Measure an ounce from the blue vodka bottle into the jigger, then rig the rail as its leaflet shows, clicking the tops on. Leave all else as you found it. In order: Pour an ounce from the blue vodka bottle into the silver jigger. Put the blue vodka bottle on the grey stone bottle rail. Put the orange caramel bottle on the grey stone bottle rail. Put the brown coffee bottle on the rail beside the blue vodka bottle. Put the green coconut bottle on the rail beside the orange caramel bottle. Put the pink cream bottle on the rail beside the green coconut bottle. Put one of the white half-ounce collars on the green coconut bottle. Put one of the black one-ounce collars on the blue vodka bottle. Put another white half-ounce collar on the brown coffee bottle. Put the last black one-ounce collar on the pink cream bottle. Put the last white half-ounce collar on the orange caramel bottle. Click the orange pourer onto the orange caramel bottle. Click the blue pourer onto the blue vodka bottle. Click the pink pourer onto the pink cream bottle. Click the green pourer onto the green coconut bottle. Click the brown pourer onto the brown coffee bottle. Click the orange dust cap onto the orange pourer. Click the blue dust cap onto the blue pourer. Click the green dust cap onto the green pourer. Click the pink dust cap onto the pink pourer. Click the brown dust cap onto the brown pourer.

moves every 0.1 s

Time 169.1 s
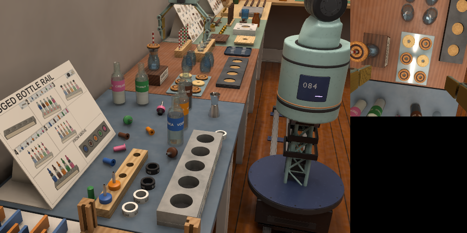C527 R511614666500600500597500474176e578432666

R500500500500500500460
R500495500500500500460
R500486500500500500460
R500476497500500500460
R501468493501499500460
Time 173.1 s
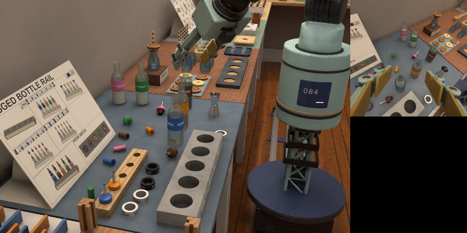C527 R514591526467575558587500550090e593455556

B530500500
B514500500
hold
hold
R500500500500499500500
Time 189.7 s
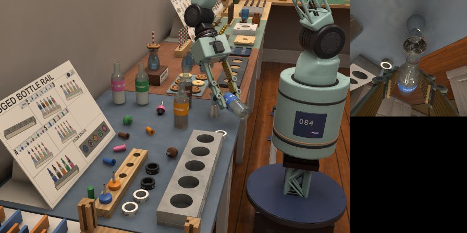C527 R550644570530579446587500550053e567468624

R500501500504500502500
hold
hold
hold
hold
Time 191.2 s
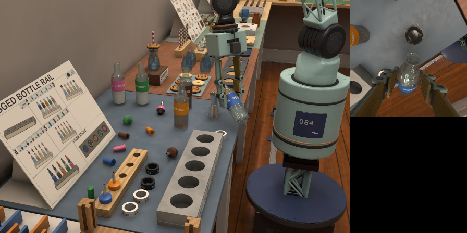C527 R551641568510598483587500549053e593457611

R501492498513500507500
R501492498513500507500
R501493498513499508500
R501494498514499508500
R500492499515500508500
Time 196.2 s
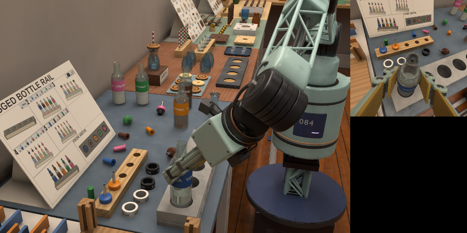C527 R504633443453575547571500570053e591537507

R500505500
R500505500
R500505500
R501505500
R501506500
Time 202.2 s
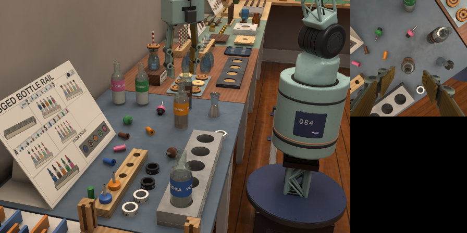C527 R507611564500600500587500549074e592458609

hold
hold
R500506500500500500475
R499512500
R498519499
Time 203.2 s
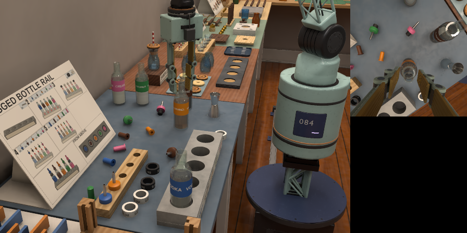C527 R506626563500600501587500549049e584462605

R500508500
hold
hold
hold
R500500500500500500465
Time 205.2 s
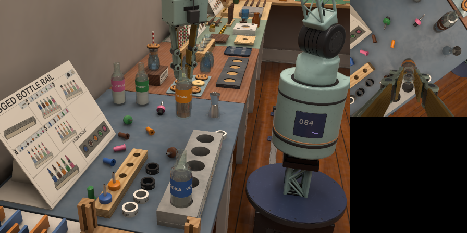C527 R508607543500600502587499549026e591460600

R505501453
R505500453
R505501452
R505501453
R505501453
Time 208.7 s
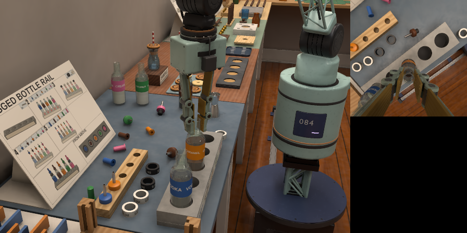C527 R515622483500600501587500549026e583482561

R500504500
R500505500
R500504500
R500504500
R500499500
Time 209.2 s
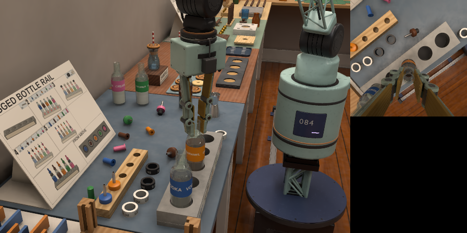C527 R515624483500600501587500549026e583482561

hold
hold
hold
hold
hold
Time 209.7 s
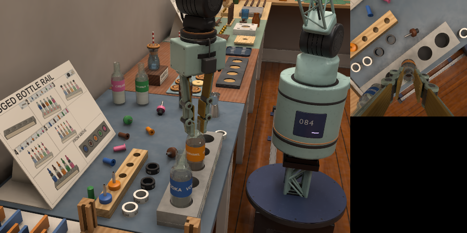C527 R515624483500600501587500549026e583482561

R500500500500500501522
hold
hold
hold
hold
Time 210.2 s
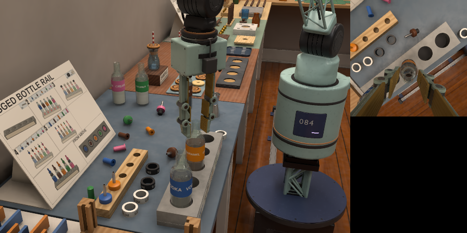C527 R515623483499600501587500549049e583482561

R500494500
R500485500
R500472502
R500461504
R500461517
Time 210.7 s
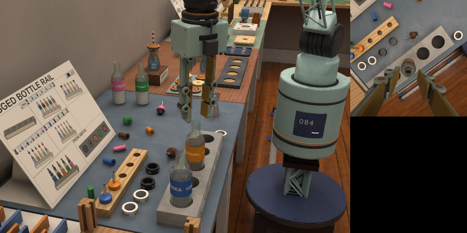C527 R515610484499600500587501549049e586478565

R499471532
R498485545
R499495550
R499500552
R498501552
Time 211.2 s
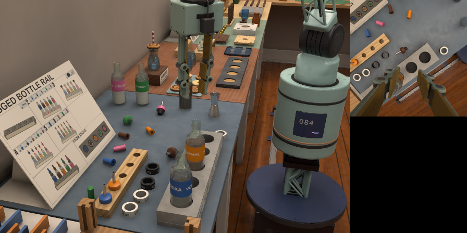C527 R514605509499600499587502549049e591468581

R499501552
R499502551502500499500
R499501552
R498501552
R499501552
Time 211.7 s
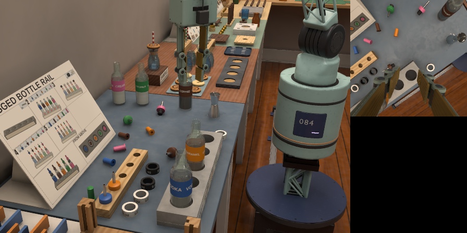C527 R514606536499600499587501550049e594460596

R499501551
R499502551
R499501551
R498501551
R498501552
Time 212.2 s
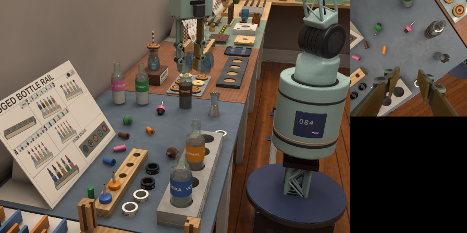C527 R513606563499600499587501550049e598455610

R498502552
R499502552
R499501552
R498501552
R498502551
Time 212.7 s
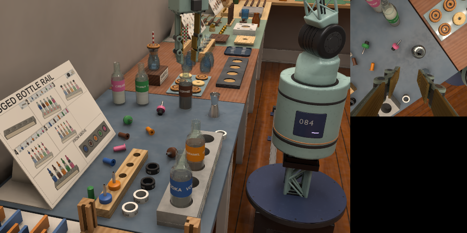C527 R512607591500600499587501550049e601452622

R498502549
R499507538
R499512522
R499511509
R500506503
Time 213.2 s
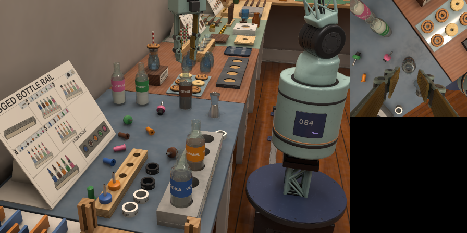C527 R512611605500600500587500550049e600452628

hold
hold
R499505500
R499512500
R499519499
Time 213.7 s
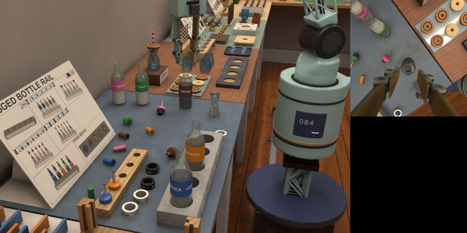C527 R512615605500600501587500550049e599452627

R499521499
R499522500
R500522501
R500518500
R500513500
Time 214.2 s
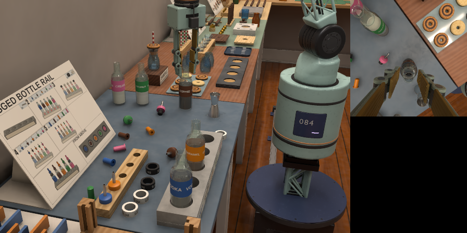C527 R511625604500600501587500550049e591456625

R500508500
hold
hold
hold
R500500500500500500466
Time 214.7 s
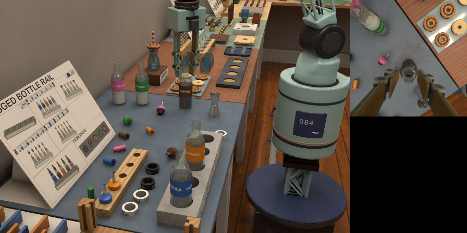C527 R511627605500600501587500550049e590456625

hold
hold
hold
hold
hold
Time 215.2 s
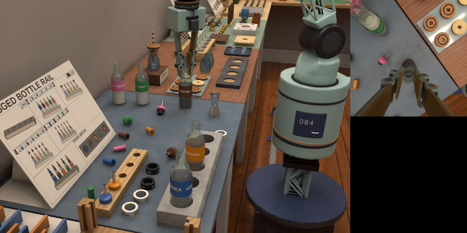C527 R511627605500600501587500550026e590456625

hold
hold
R500495500
R500488500
R500480490
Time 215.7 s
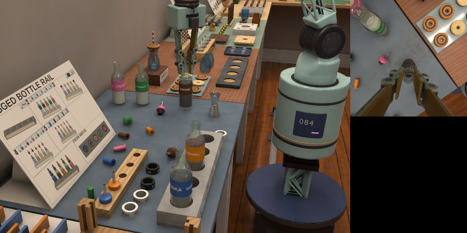C527 R511624604500600501587500550026e591455625

R499476473
R499476459500500500500
R499477452
R499477450
R499477449
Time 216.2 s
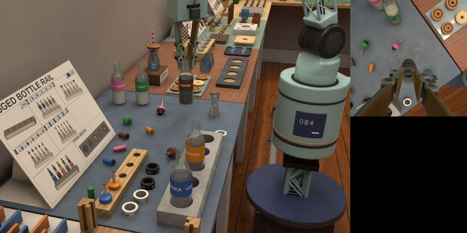C527 R511612584500600503587499549026e596454618

R499478449
R499478449
R499477450
R499477449
R499478449
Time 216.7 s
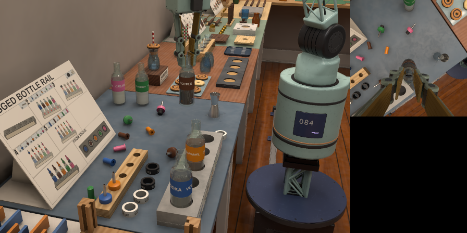C527 R511600558500600502587499549026e598456608

R499478449
R498478450
R498478450
R499478450
R499477449
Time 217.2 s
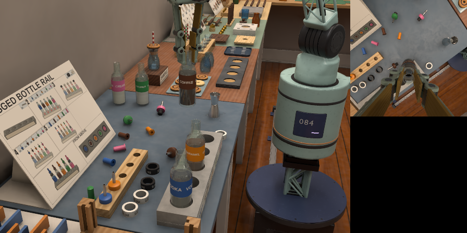C527 R510589531500600502587499549026e596459597

R499477450
R499478450
R499478450
R499478450
R498478450
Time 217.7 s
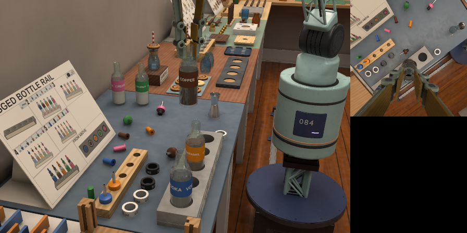C527 R510575502500600502587499549026e592466583

R499478450
R499479450
R499480449
R498486449
R498497449499500501500
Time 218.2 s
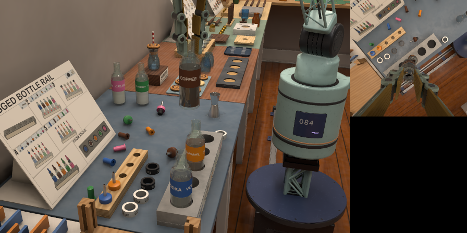C527 R509566475500600502587499549026e586477565

R498514456
R499532468
R499544483
R500548492
R499549499
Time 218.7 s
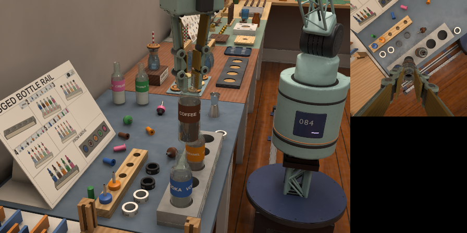C527 R509583463499600502587500549026e583487554

R500549502
R499548502
R500547502
R500540501
R500529501
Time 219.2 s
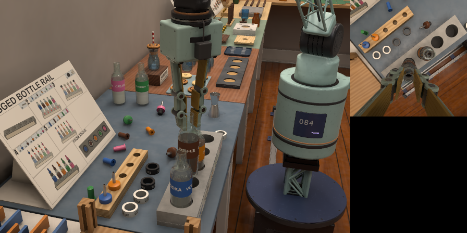C527 R509610463499600501587500549026e580491551

R500515501
R500506501
hold
R500498500
hold
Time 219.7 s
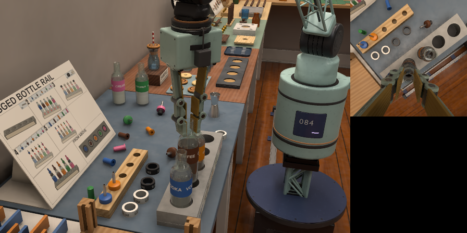C527 R509612463499600501587500549026e580492550

R500500500
R500502500
R501504500
R501505501
R501505501499500500500
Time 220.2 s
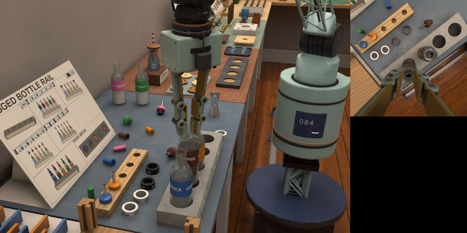C527 R509614463499600501587500549026e579492550

R501505501
R501504501
R500504500
R500505500
R500505500
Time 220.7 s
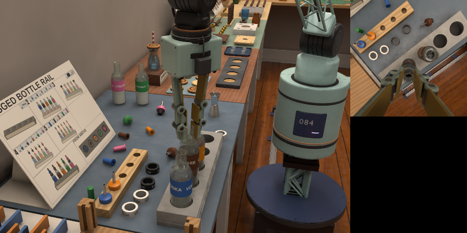C527 R509618463499600500587500549026e579492550

R500505500
R500504500
R500505500
R500505500
R500505500
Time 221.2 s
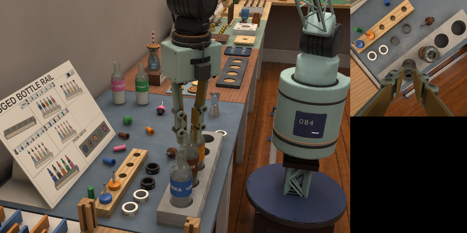C527 R509620463499600500587501549026e579493549

R501505500
R501505500
R500504500
R500504500
R500503500
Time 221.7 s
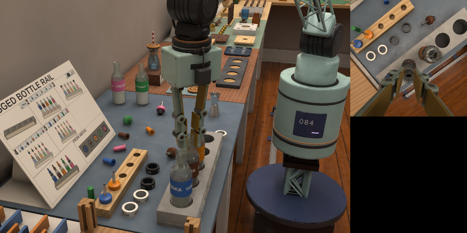C527 R510623463499600500587500549026e578494549

hold
R500499500
hold
hold
hold
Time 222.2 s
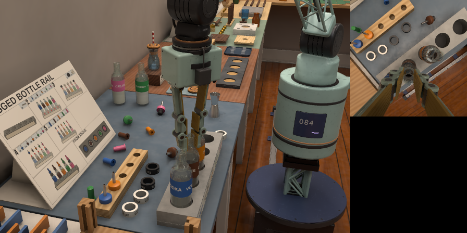C527 R510623463499600500587501549026e578494549

hold
hold
R500499500500500500522
R500500500
hold
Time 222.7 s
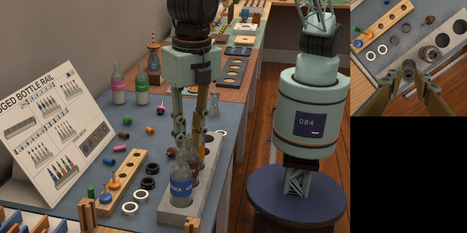C527 R510623463499600500587501549041e578494549

hold
hold
R500495500
R500487500
R500474502
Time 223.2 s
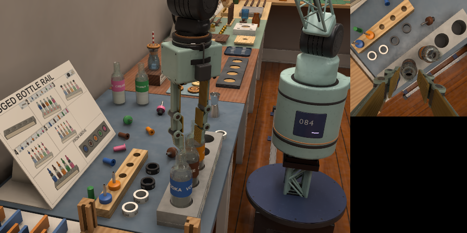C527 R510621463499600500587501549049e579493549

R499464504
R496462514
R492469527
R489482540
R488493545
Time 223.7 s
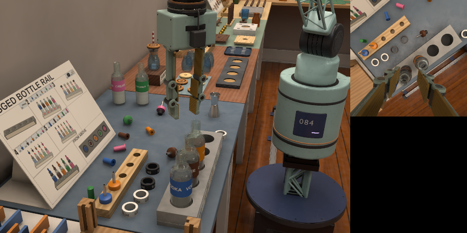C527 R507605474499600500587501549049e581484559

R487499548
R487501548
R487501548
R487501548
R487500548
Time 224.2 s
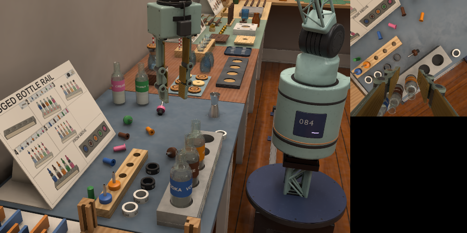C527 R500605499499600499587501550049e580476575

R487500548
R488501548
R487501548
R487501548
R487500548
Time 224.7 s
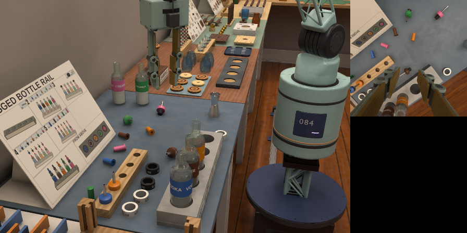C527 R492606527499600499587501549049e579470589

R487501547
R487501547
R487501548
R487501548
R487501548
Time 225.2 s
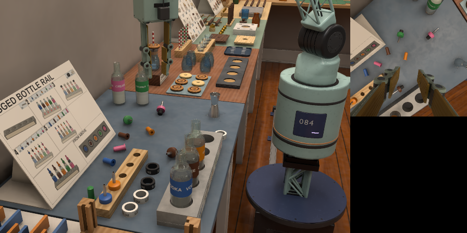C527 R486606550499600499587501550049e578466601

R487501548
R487500548
R487501548
R487501548
R487501547502500500500
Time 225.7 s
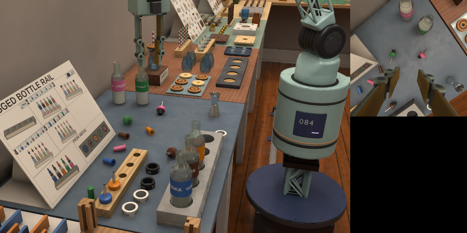C527 R478607579500600499587501550049e576464613

R487501547
R487502548
R487502548
R487501548
R487501547
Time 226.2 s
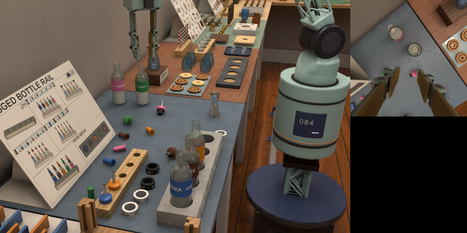C527 R471607604500600499587501550049e572465624

R487503545
R490507535
R494512521
R498511508
R499505502
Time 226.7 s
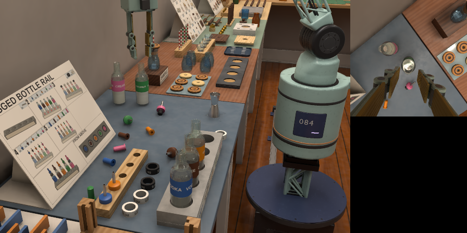C527 R468612617500600499587500550049e568466631

R500500500501500500500
hold
hold
R500503499
R500509499
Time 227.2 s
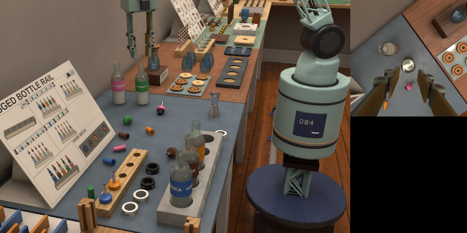C527 R468612617500600500587500550049e568467630

R499516500
R499521500
R499523500
R500522500
R500518500
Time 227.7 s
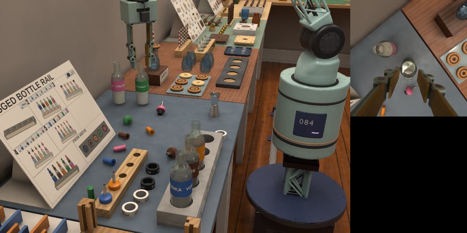C527 R467623617501600500587499550049e563470630

R500516500
R500510500
R500504500
hold
hold
